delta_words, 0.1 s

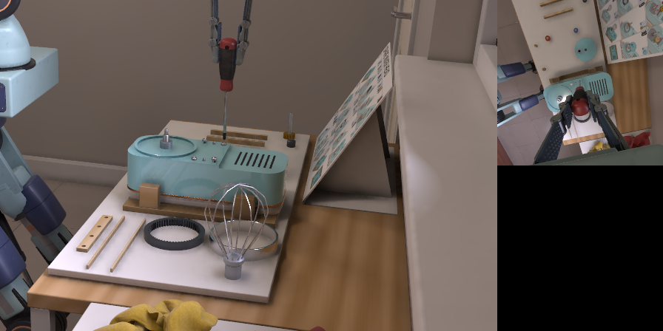R -17 337 1487, 0 100 0, 99 0 -14, 31. Base. Camera 1366, 2 35 93, 100 -6 0

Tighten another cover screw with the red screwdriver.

R right 1 away 1 ccw 26 close 9 B500500500
